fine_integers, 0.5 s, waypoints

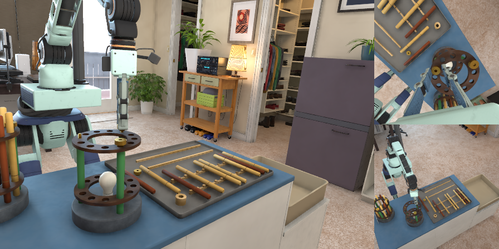R 599 -10 948, 0 1 -100, 91 -41 0, 33. Base. Camera 1232 -363 1131, -71 66 -25, 67 74 7
59935,-974,94770,-26357,-17032,-86,3302,0,0,0

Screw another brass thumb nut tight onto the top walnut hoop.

59881,-1055,94684,-13010,-28552,-36,3305,-16,-8,0
